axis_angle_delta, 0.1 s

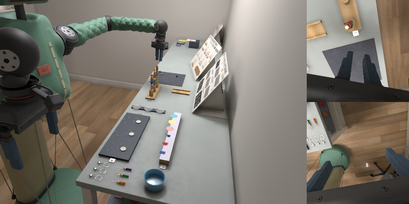R 508 -538 1192, 0 0 -100, 0 -100 0, 110. L 557 577 1054, 0 -1 -100, -87 48 0, 21. Base. Camera 834 -859 1526, -18 86 -48, 97 23 4

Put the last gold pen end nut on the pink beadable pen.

right position: 0.0 0.0 0.0
left position: -0.1 3.8 -1.2; rotation: 0.01 -0.01 1.00 18.7
base: 0.0 0.0 0.0
